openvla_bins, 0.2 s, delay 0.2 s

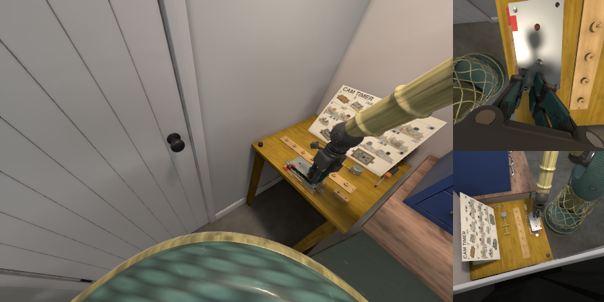R 383 109 649, 0 69 72, 98 -13 13, 15. Camera 1413, 0 -70 -72

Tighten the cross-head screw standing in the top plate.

125 131 126 128 69 67 34
